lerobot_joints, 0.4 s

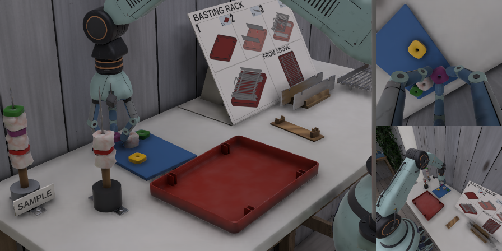R joints -17 44 76 -2 53 -2, 565 173 58, 0 0 -100, 94 35 0, 30, tips 0 -23 146, 20 11 146, -20 12 146. Torso joints 286. Base. Camera -360 940 618, 61 -67 -41, -74 -67 -1
{"j1.pos": -16.6, "j2.pos": 44.1, "j3.pos": 76.5, "j4.pos": -2.5, "j5.pos": 52.7, "j6.pos": -2.3, "grip.pos": 21, "thumb_x.pos": 0.0, "thumb_y.pos": -23.1, "thumb_z.pos": 146.2, "index_x.pos": 19.8, "index_y.pos": 11.5, "index_z.pos": 145.9, "middle_x.pos": -19.9, "middle_y.pos": 11.8, "middle_z.pos": 146.2, "t1.pos": 286.5, "forward.pos": 0.0, "left.pos": 0.0, "turn_left.pos": 0.0}

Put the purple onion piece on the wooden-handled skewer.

{"j1.pos": -20.3, "j2.pos": 34.7, "j3.pos": 78.6, "j4.pos": -2.5, "j5.pos": 60.1, "j6.pos": 5.4, "grip.pos": 11, "thumb_x.pos": 0.0, "thumb_y.pos": -19.1, "thumb_z.pos": 144.4, "index_x.pos": 16.2, "index_y.pos": 9.0, "index_z.pos": 143.9, "middle_x.pos": -15.4, "middle_y.pos": 8.3, "middle_z.pos": 144.2, "t1.pos": 286.5, "forward.pos": -0.1, "left.pos": 0.0, "turn_left.pos": 0.0}
